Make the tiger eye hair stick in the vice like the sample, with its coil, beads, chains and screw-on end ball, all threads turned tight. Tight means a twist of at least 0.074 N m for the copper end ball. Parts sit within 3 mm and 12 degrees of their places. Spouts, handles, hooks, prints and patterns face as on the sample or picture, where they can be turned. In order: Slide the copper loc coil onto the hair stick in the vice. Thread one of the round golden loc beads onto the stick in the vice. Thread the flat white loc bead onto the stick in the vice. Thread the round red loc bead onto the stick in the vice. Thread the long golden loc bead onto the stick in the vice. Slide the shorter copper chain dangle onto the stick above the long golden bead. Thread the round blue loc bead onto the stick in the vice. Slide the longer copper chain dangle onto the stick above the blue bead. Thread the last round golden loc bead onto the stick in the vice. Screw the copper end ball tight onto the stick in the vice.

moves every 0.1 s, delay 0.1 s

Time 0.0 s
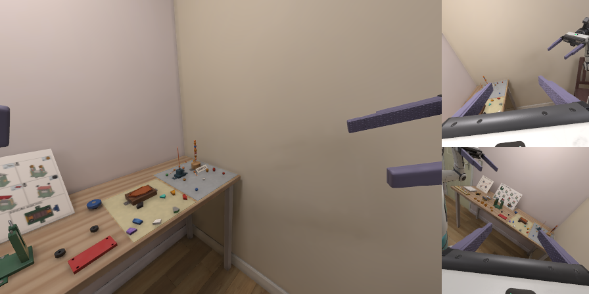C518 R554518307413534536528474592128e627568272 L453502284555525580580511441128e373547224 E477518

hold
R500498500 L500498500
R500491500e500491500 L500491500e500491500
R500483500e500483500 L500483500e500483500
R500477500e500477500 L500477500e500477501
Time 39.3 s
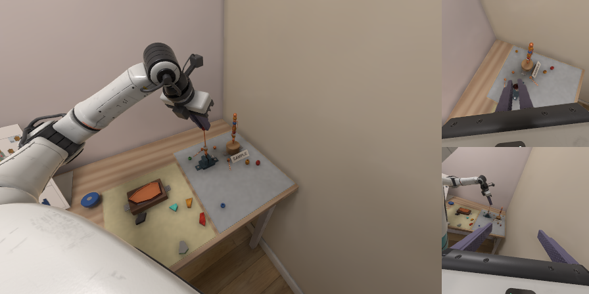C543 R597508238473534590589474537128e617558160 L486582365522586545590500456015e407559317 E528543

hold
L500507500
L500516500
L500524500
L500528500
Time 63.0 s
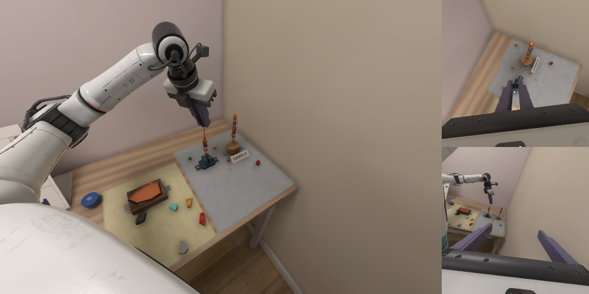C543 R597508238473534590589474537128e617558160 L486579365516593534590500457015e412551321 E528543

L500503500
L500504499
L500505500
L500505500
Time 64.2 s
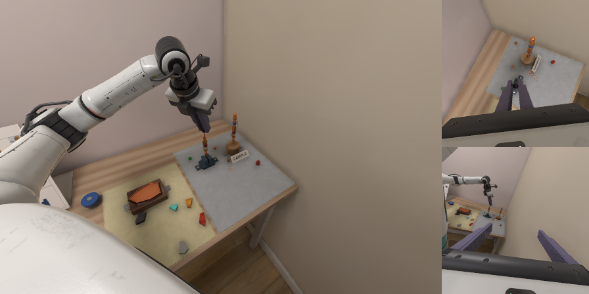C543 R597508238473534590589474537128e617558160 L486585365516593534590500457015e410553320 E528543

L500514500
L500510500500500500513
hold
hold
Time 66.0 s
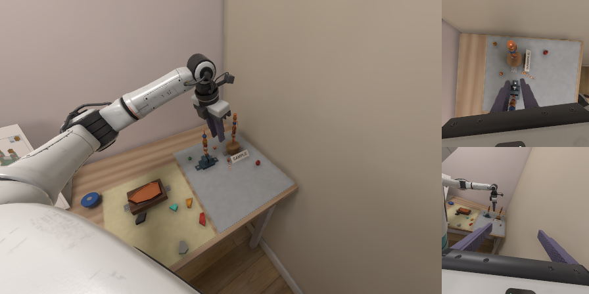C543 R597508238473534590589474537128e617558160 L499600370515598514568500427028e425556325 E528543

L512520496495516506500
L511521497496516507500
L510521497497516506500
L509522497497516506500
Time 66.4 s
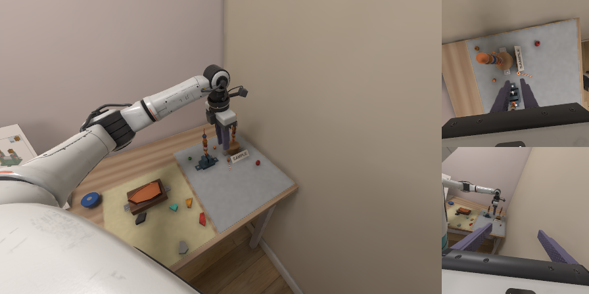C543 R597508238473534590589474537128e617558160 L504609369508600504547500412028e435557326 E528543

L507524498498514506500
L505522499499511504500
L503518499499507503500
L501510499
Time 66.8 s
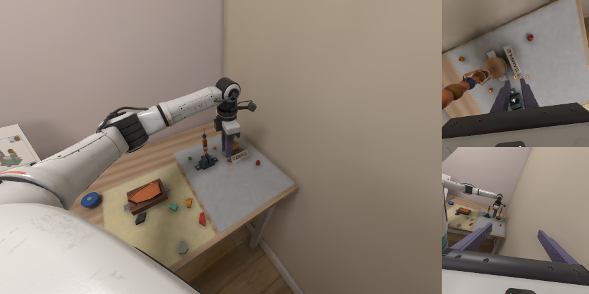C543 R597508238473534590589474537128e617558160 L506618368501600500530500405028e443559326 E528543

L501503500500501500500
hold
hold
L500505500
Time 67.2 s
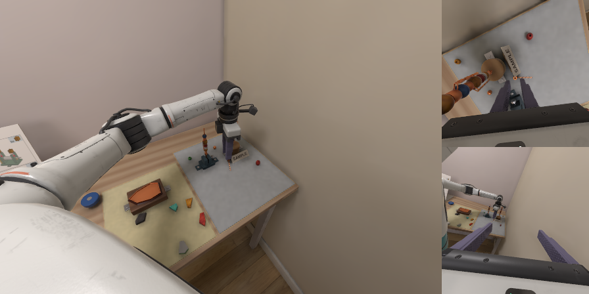C543 R597508238473534590589474537128e617558160 L507620368500600500528500404028e444559326 E528543

L500511500
L500515500
L500515499
L500512499
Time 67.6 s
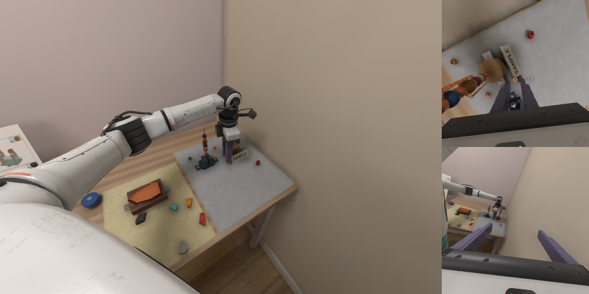C543 R597508238473534590589474537128e617558160 L507625368500600500528500404028e444561326 E528543

L500509500
hold
hold
L500500500500500500481
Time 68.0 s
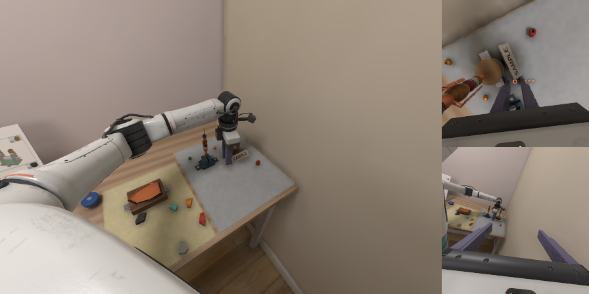C543 R597508238473534590589474537128e617558160 L507628367500600500528500404028e444562325 E528543

L500500500
hold
hold
hold
hold
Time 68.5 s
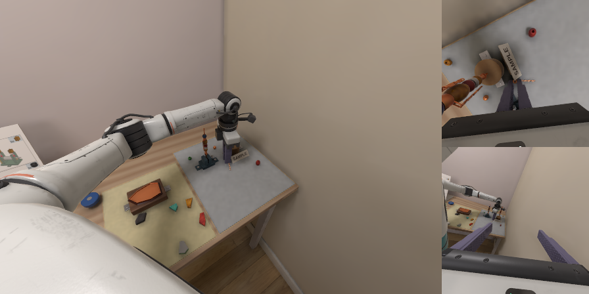C543 R597508238473534590589474537128e617558160 L507628368500600500528500404011e444562325 E528543

L500500500500500500497
hold
hold
L500492499500497500500
L498483499500493500500
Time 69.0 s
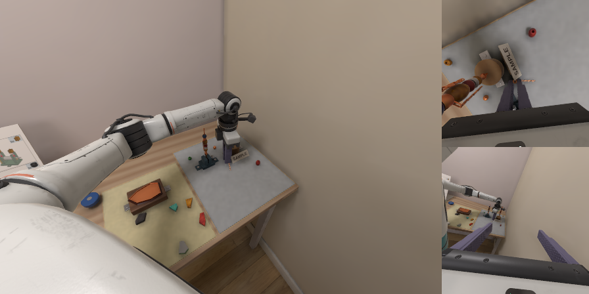C543 R597508238473534590589474537128e617558160 L507628368500600500528500404011e444562325 E528543

L496477498500489500500
L495476497500485500500
L495476497500483500500
L494478496500483500500
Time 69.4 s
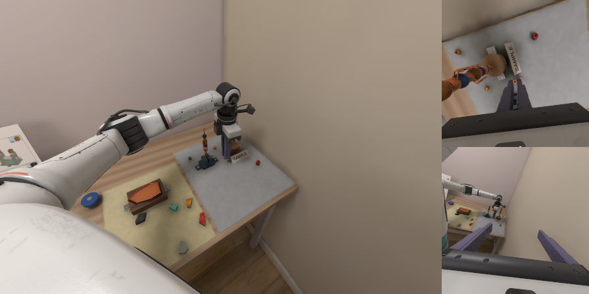C543 R597508238473534590589474537128e617558160 L505619367500600500543500410011e442560326 E528543

L494479496500483500500
L494480497500483500500
L494481497499482500500
L494482497499482500500
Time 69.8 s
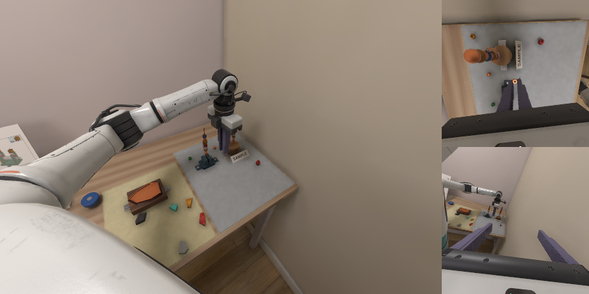C543 R597508238473534590589474537128e617558160 L503610365500600501565500424011e439557327 E528543

L495482497500483500500e493488502
L495482497500483501500e493482503
L494482498500482501500e494482503
L494482498499483500500e493484502
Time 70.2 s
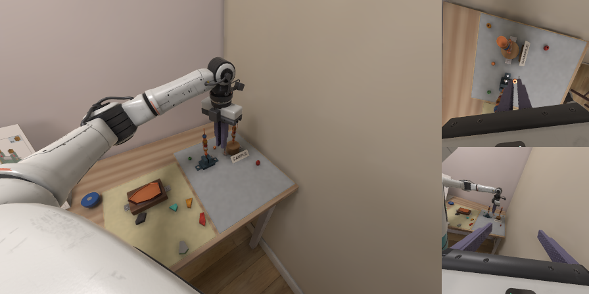C543 R597508238473534590589474537128e617558160 L500602364500600500583500444011e436552328 E528543

L493481498499483500500e491483501
L493481498500482500500e492483501
L493480498500482500500e491482500
L492479498500483500500e491480500
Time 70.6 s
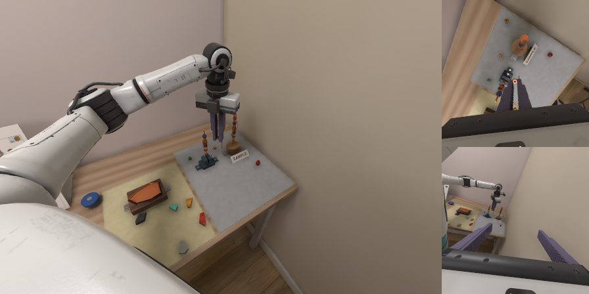C543 R597508238473534590589474537128e617558160 L497594363500600500595500468011e433545328 E528543

L490478498500483500500e489480499
L488477498499483500500e490482498
L486478498499484500500e489482497
L484481499500486500500e486482496
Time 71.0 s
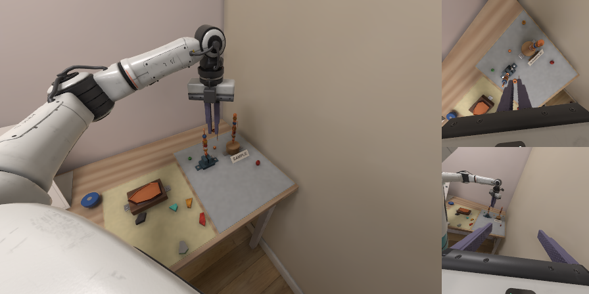C543 R597508238473534590589474537128e616558160 L493585362500600500600500494011e429537328 E528543

L484491499500490500500e484488495
L486499498500494500500e486495496
L491503498e492501498
Le497500499
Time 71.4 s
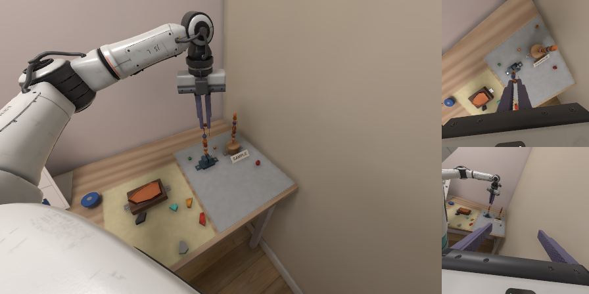C543 R597508238473534590589474537128e617558160 L486579361500600500599500510011e422531326 E528543

hold
hold
hold
L500500500500499500500
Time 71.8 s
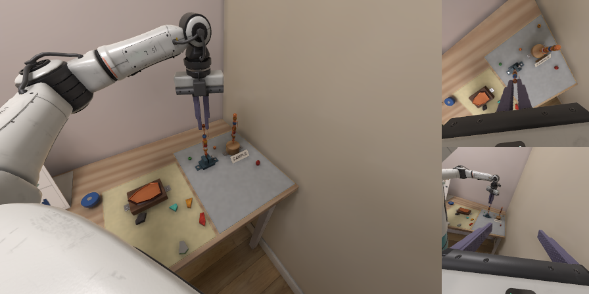C543 R597508238473534590589474537128e617558160 L486580361500600500599500511011e421531326 E528543

hold
hold
hold
L500502501
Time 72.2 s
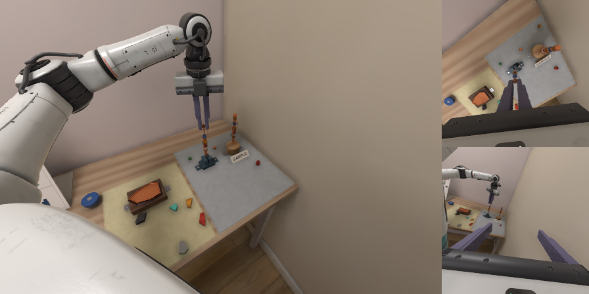C543 R597508238473534590589474537128e617558160 L486580361500600500599500511011e422531326 E528543

L500504501
L500505501
L500505500
L500505500
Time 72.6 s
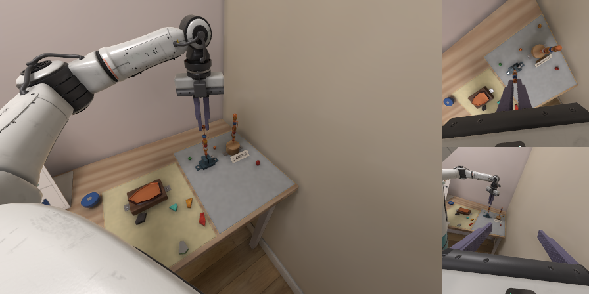C543 R597508238473534590589474537128e617558160 L486581362500600500599500511011e422532326 E528543

L500505500
hold
L500501500
hold
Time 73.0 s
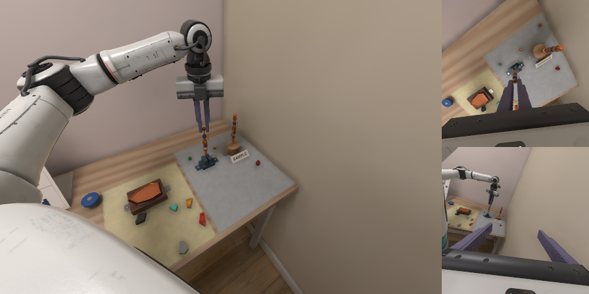C543 R597508238473534590589474537128e617558160 L486583361500600500599500511011e421533326 E528543

hold
L500506500
L500512500
L500512500
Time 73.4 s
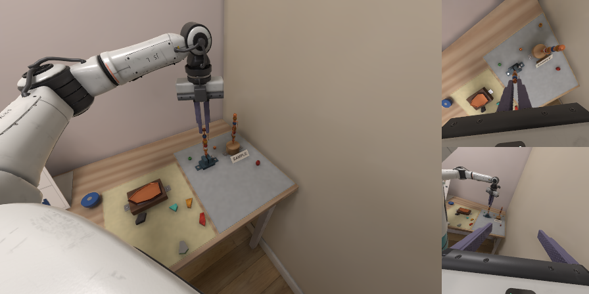C543 R597508238473534590589474537128e617558160 L486585361500600500599500511011e421533326 E528543

L500509500500500500514
L500506500
hold
hold
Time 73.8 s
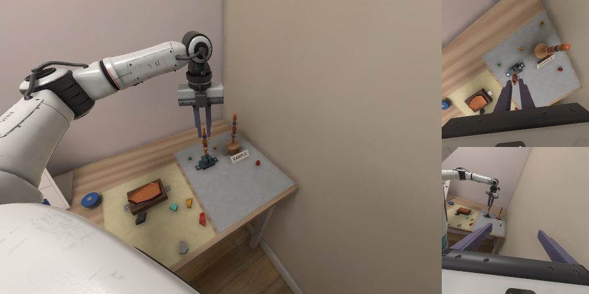C543 R597508238473534590589474537128e617558160 L486588362500600500599500511025e421535326 E528543

hold
hold
hold
L500499501500501500505
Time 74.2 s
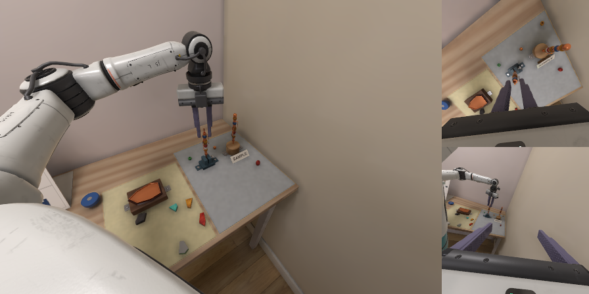C543 R597508238473534590589474537128e617558160 L486588362500600500599500511025e421535326 E528543

L500495507502503500500
L501491515504506500500
L503493523506510500500
L505499528508513500500
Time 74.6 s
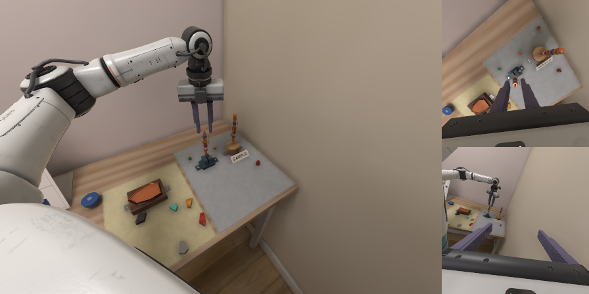C543 R597508238473534590589474537128e617558160 L486586366500600504600500505030e422534326 E528543

L507504529509514500500
L508507527510515500500
L508509524510515499500
L508510523510515498500
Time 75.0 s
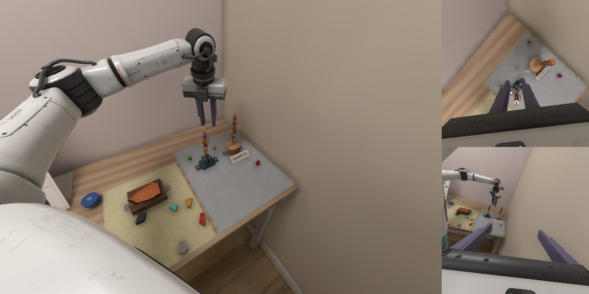C543 R597508238473534590589474537128e617558160 L489588378503598517598500483030e424534327 E528543

L509510522509516497500
L510510522509516496500
L510511521509515496500
L511512521509515496500
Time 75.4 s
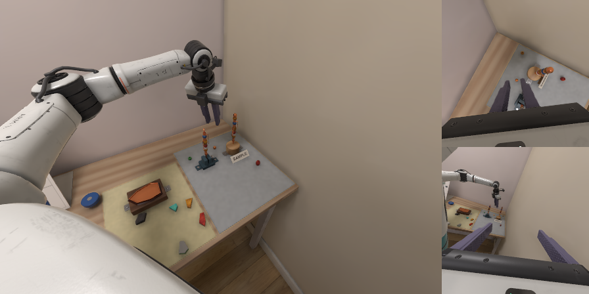C543 R597508238473534590589474537128e617558160 L493592388512595528592500460030e423537327 E528543

L512514521509515495500
L513515521509515494500
L515516522508516494500
L517518523507516494500
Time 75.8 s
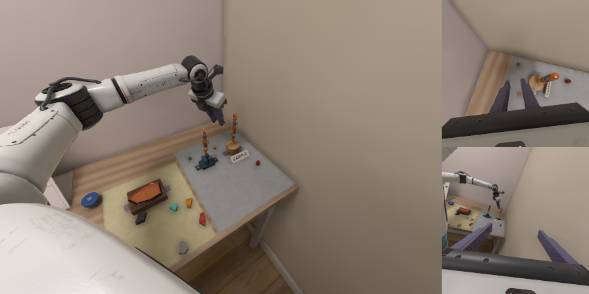C543 R597508238473534590589474537128e617558160 L499599397527589536580500440030e422542326 E528543

L521521523507515493500
L524524523507515493500
L526528522506513493500
L526529519505511494500
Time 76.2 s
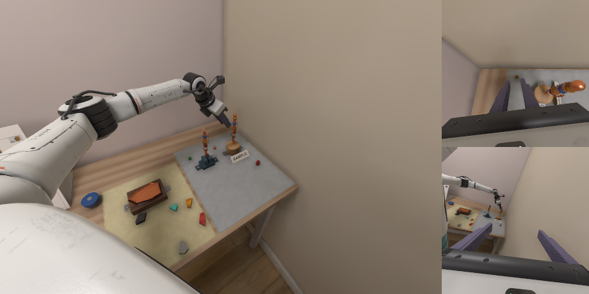C543 R597508238473534590589474537128e617558160 L508608407544583536564500423030e427549327 E528543

L519526513503507496500
L511519507502504498500
L505509502
L502503500
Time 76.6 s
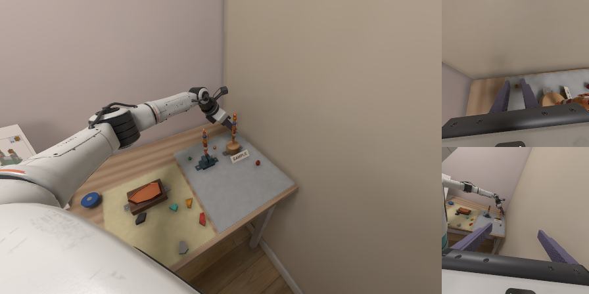C543 R597508238473534590589474537128e617558160 L515618412551579534556500417030e438556327 E528543

hold
hold
L502505500
L503510501
L504514502
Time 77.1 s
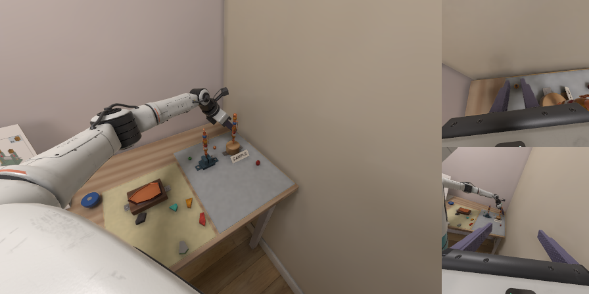C543 R597508238473534590589474537128e617558160 L515619412551579535556500417030e439557327 E528543

L503514503
L503513502
L502509501
L501505500
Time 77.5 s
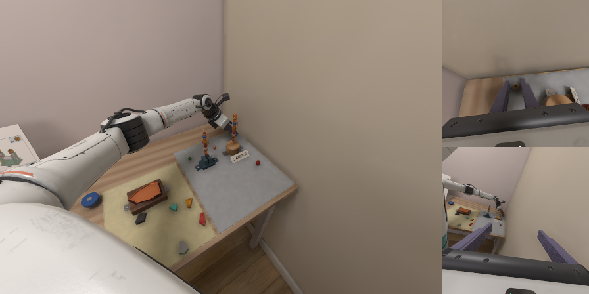C543 R597508238473534590589474537128e617558160 L517625413551579534556500417030e444559326 E528543

hold
hold
L500499501500500500481
hold
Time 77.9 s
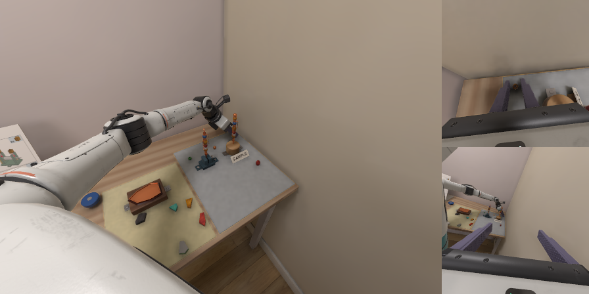C543 R597508238473534590589474537128e617558160 L517626413551579535556500417030e445560326 E528543

hold
hold
hold
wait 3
L497490497500499500500
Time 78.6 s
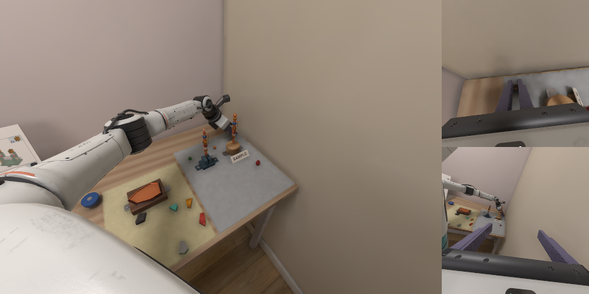C543 R597508238473534590589474537128e617558160 L517626413551579535556500417015e445560326 E528543

L493480493500498500500
L486471486500497500500
L480467478500496500500
L477464472499494500500
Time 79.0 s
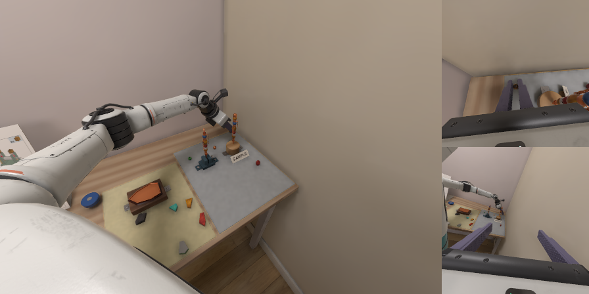C543 R597508238473534590589474537128e617558160 L513617409549579537559501420015e434556326 E528543

L476465468499492500500
L476465466499490500500
L476466465499489500500
L478465466499487500500e469481487
